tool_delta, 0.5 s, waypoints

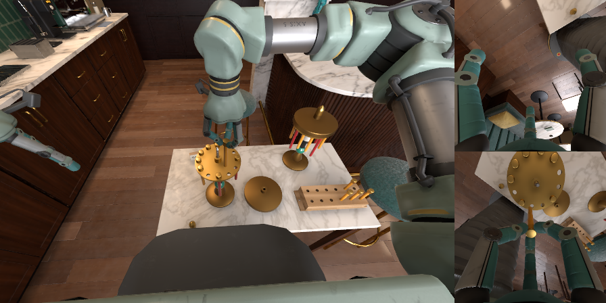R -5 328 316, 0 100 0, 98 0 21, 13, tips 0 -13 146, 13 8 146, -14 8 146. L -416 300 207, 0 100 0, 100 0 6, 142, tips 0 82 147, 71 -41 147, -71 -41 147. Base. Camera 760, 0 76 64, 100 0 0

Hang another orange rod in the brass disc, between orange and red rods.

R506438535501500500487t500511494i485492492m515492492 L500500500 B500500500
